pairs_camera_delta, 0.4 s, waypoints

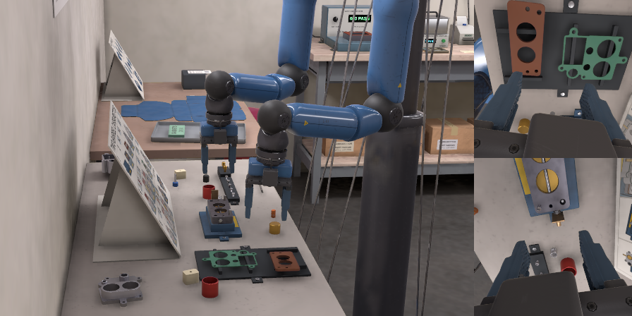R -50 26 1982, -2 96 29, -99 2 -13, 61. L 66 124 1694, -7 96 28, -100 -7 -2, 71. Base. Camera 746, 2 -95 -30

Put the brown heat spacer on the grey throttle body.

R: position x=+0 y=+0 z=+0 | L: position x=+49 y=+37 z=-3 rotation rx=+1.0 ry=-6.4 rz=-5.0 | base forward=+0 left=+0 turn_left=+0.0
